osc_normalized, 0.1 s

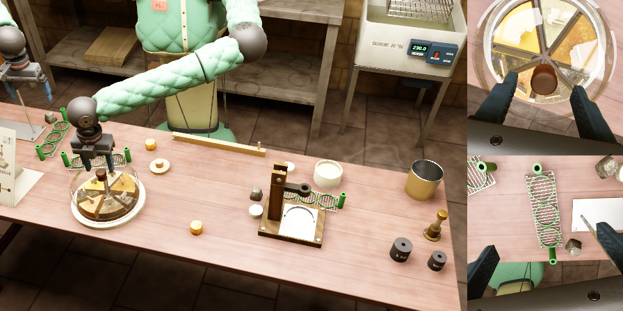R 608 -414 224, 0 0 -100, 0 -100 0, 110. L 860 -124 159, 0 0 -100, 2 100 0, 60. Base. Camera 1754 325 1093, -72 -4 -69, -6 100 1

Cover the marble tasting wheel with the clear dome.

[0.000, 0.000, 0.000, 0.000, 0.000, 0.000, -1.00, -0.085, 0.040, 0.081, 0.000, 0.000, 0.000, -0.09, 0.000, 0.000, 0.000]
